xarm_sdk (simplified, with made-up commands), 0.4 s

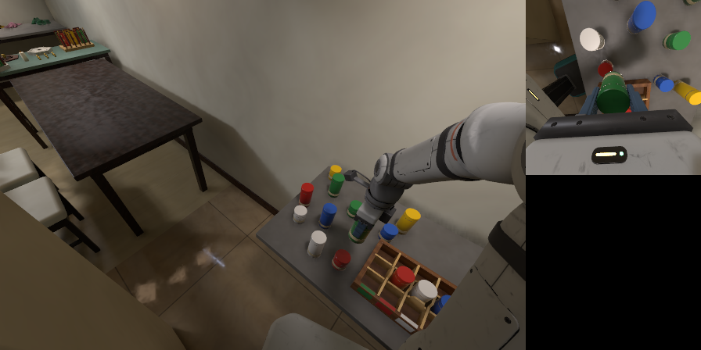R 435 75 212, 0 1 -100, 95 -31 -1, 48. Base. Camera -3 184 773, 64 30 -71, 42 -91 0
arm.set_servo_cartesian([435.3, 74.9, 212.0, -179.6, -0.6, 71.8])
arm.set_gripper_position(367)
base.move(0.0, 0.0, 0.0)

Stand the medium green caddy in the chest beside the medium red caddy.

arm.set_servo_cartesian([435.2, -16.9, 180.6, -179.8, -0.2, 71.8])
arm.set_gripper_position(306)
